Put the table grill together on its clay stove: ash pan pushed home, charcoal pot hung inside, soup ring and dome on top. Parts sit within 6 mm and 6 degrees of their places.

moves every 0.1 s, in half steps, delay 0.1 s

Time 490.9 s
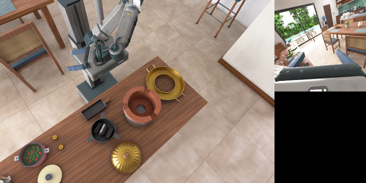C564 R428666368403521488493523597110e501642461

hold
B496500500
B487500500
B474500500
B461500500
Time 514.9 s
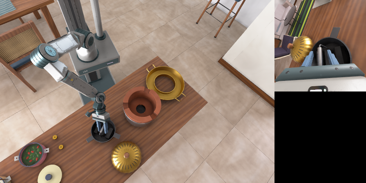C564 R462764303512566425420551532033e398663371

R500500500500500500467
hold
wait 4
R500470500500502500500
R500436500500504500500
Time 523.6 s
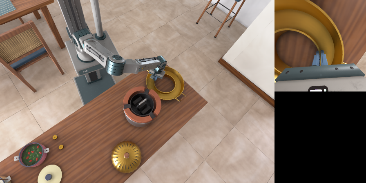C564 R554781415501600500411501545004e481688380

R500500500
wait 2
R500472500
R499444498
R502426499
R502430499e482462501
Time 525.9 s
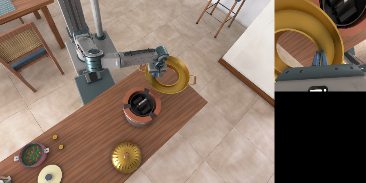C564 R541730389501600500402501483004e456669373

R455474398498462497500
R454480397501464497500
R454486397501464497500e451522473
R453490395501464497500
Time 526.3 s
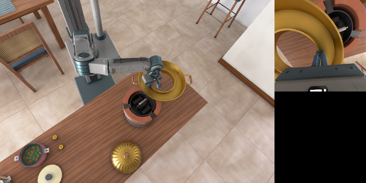C564 R531725365501600500412501453004e442672366

R456498396500462496500
R456500396500462496500
R457506400499462498500
R458512406499462498500e475534482
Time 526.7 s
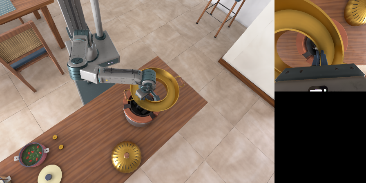C564 R522726346502600499426501433004e436675363

R462520418501462497500
R471526431501464497500
R480528456501470497500
R489526478502476499500
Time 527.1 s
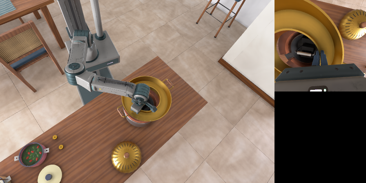C564 R515731329502600499449500414004e431683359

R496516493503486498500
hold
hold
hold
hold
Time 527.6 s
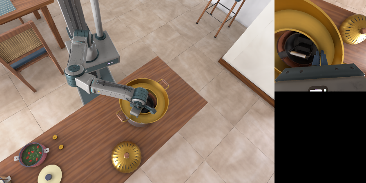C564 R514734328503600499454500411004e431685359

R501496502504500500500
R498494501
hold
hold
hold
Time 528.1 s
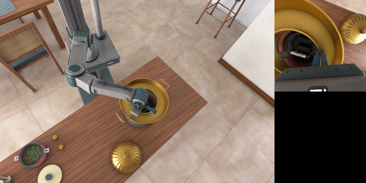C564 R514734328502600500454501411004e431685359

R501496502503500498500
R499498503
R497506502
R494514501504500500500
R494516501
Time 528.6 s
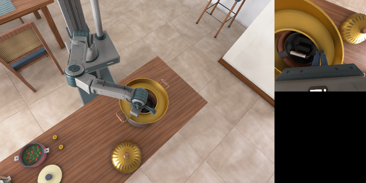C564 R514736328502600500454501411004e431685359

R497516502
R498516504
R499514503
R498508501
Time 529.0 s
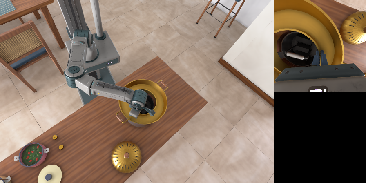C564 R513740328502600501454501411004e430687358

R501500502e501510497
hold
hold
hold
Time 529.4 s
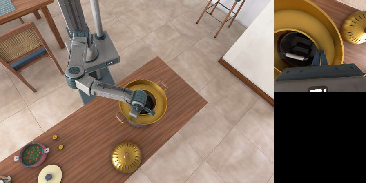C564 R513740328501600501454501411004e430688358

hold
R501502502500500500540
R501502502500500500540
R501502502502500499533
hold
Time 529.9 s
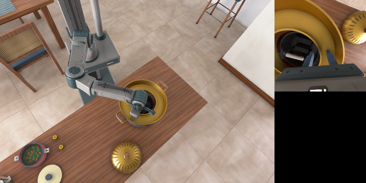C564 R513740328501600500454501411048e430688358

hold
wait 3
R497500499
R499496498
R500472496498502497500
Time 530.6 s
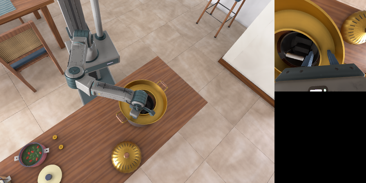C564 R513740328502600501454502411048e430688358

R501446490493506492500
R503428470486510485500e479470508
R505428446481514476500
R500446423479518473500
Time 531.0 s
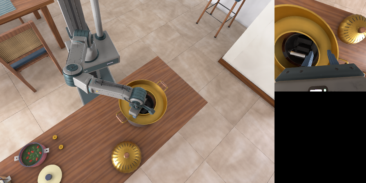C564 R513731326507600496451500413048e428683359

R492466409478518471500
R484492400478518471500e456514493
R476512393477516474500e456530489
R472532395481514476500e458544488
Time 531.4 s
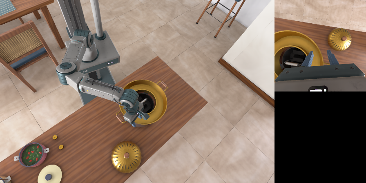C564 R512723308524595479440498420048e421682359

R471548401483512480500e467548487
R472564410484512481500e468552489
R472574419484512481500e468558489
R470584430483512480500e457568491
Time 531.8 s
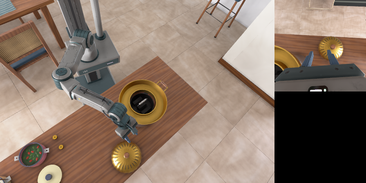C564 R506732287535587465433498426048e414692357

R468588440483512480500
R472582454486512480500
R479566468488510484500
R489540486491506489500
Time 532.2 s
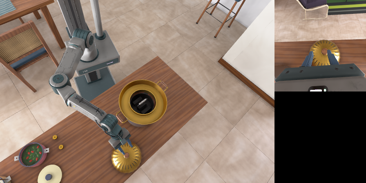C564 R499750273543576452425500433048e404706356

R495516496
hold
hold
hold
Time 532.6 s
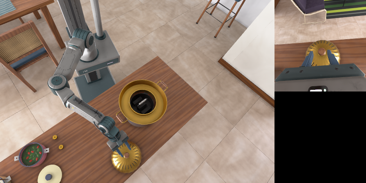C564 R498754272545573449424500435048e403707356

hold
R499500498
hold
R497500499
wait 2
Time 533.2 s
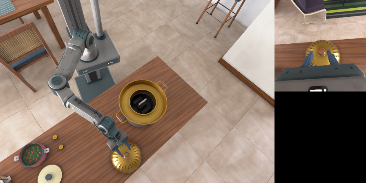C564 R498754272545573449424500435048e403708356

R505518490e511516498
R509538480499502503500
R513548478
R513536483
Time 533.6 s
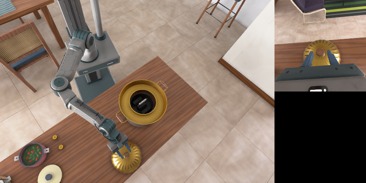C564 R499759269543574448424500435048e405710355

R507524491e514520496
R502508496
hold
hold
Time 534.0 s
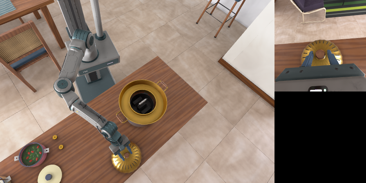C564 R500763267543574448424499435048e408713355

R500500500500500500460
R500500500500500500460
R500500500500500500460
R500500500500500500490
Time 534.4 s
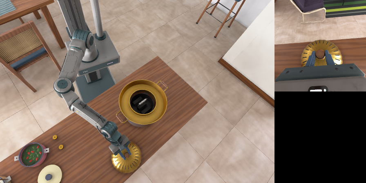C564 R500763267543574448424499435032e408713355

R500500500500500500490
R500500500500500500490
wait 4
R500470500
R502436499
R503398501e501450502
R503384505e500446504
R506380506e505444504
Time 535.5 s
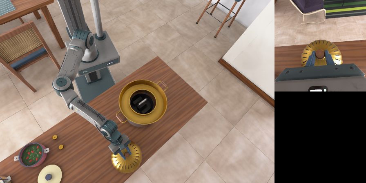C564 R501752268543574449424499435032e408707355

R510380508e512444504
R516382516e514440508
R519386524e515440510
R524390532e516440511
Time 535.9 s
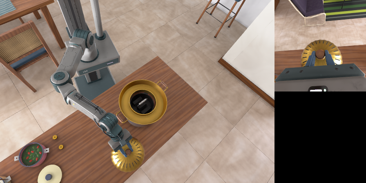C564 R503726270543574449424500435032e411693357

R530396543497502499500e517440513
R536410560e511444514
R538422575
R536440591
